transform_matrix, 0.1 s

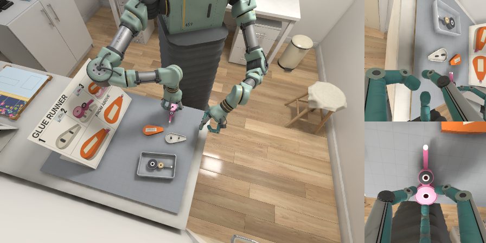R 343 -190 56, 0 0 -100, -83 -56 0, 41, tips 0 -27 146, 26 15 146, -24 14 146. L 521 -93 88, 10 -66 -75, 11 -74 67, 9, tips 0 0 147, 16 -9 108, -16 -9 108. Base. Camera 864 -320 859, -46 16 -87, 29 96 3
right matrix: 0.560 -0.829 0.002 0.343 -0.829 -0.560 0.000 -0.190 0.001 -0.002 -1.000 0.056; gripper: 0.041; thumb: 0.000 -0.027 0.146; index: 0.026 0.015 0.146; middle: -0.024 0.014 0.146
left matrix: 0.988 0.115 0.101 0.521 0.153 -0.736 -0.659 -0.093 -0.001 0.667 -0.745 0.088; gripper: 0.009; thumb: 0.000 0.000 0.147; index: 0.016 -0.009 0.108; middle: -0.016 -0.009 0.108
base: 0.000 0.000 0.000

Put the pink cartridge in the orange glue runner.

right matrix: 0.663 -0.748 0.001 0.355 -0.748 -0.663 0.001 -0.194 0.000 -0.002 -1.000 0.090; gripper: 0.026; thumb: 0.000 -0.013 0.140; index: 0.006 0.004 0.137; middle: -0.005 0.003 0.137
left thumb: 0.000 -0.001 0.147; index: 0.016 -0.009 0.109
